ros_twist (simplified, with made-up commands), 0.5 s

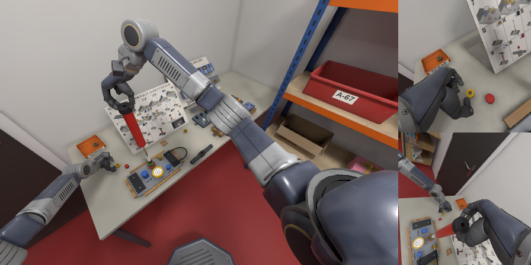R 584 94 1186, 0 1 -100, 39 92 1, 36, tips 15 22 124, 25 73 125, 5 73 125, -10 43 56, -22 42 50. L 647 287 783, 8 -33 -94, -97 -24 0, 20, tips 17 -22 106, 17 -71 107, 7 -43 74, -10 -40 66, -21 -39 60. Base. Camera 111 -23 1500, 64 -21 -74, -31 -95 0

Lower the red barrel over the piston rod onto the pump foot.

right_twist: {linear: {x: 0.001, y: 0.000, z: -0.118}, angular: {x: 0.01, y: 0.00, z: 0.68}}
right_gripper: {position: 0.021}
right_thumb: {thumb_x: 0.000, thumb_y: 0.000, thumb_z: 0.000}
right_index: {index_x: 0.000, index_y: 0.000, index_z: 0.000}
right_middle: {middle_x: 0.000, middle_y: 0.000, middle_z: 0.000}
right_ring: {ring_x: 0.000, ring_y: 0.000, ring_z: 0.000}
right_little: {little_x: 0.000, little_y: 0.000, little_z: 0.000}
left_twist: {linear: {x: 0.000, y: 0.000, z: 0.000}, angular: {x: 0.00, y: 0.00, z: 0.00}}
left_gripper: {position: 0.020}
left_thumb: {thumb_x: 0.000, thumb_y: 0.000, thumb_z: 0.000}
left_index: {index_x: 0.000, index_y: 0.000, index_z: 0.000}
left_middle: {middle_x: 0.000, middle_y: 0.000, middle_z: 0.000}
left_ring: {ring_x: 0.000, ring_y: 0.000, ring_z: 0.000}
left_little: {little_x: 0.000, little_y: 0.000, little_z: 0.000}
cmd_vel: {linear: {x: 0.000, y: 0.000}, angular: {z: 0.000}}
